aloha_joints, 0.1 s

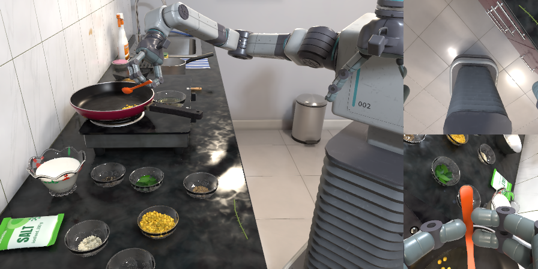R joints 141 107 -108 111 109 -67 8, 538 -559 229, 66 41 -63, 74 -22 64, 5, tips 0 -13 130, 12 9 131, -12 8 131. L joints 155 23 -111 101 139 -87 157, 498 51 332, 0 0 -100, 0 -100 0, 126, tips 0 75 145, 12 -74 147, -12 -74 147. Torso joints 200. Camera 1106 217 563, -64 -61 -46, -69 72 1
[2.703, 0.398, -1.940, 1.760, 2.424, -1.512, 2.736, 1.00, 0.000, 0.075, 0.145, 0.012, -0.074, 0.147, -0.012, -0.074, 0.147, 2.453, 1.874, -1.879, 1.938, 1.905, -1.173, 0.146, 0.04, 0.000, -0.013, 0.130, 0.012, 0.009, 0.131, -0.012, 0.008, 0.131, 0.200]

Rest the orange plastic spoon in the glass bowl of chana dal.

[2.702, 0.398, -1.941, 1.759, 2.424, -1.512, 2.735, 1.00, 0.000, 0.075, 0.145, 0.012, -0.074, 0.147, -0.012, -0.074, 0.147, 2.441, 1.799, -1.877, 1.914, 1.936, -1.206, 0.177, 0.00, 0.000, -0.006, 0.126, 0.012, 0.003, 0.128, -0.012, 0.003, 0.128, 0.201]
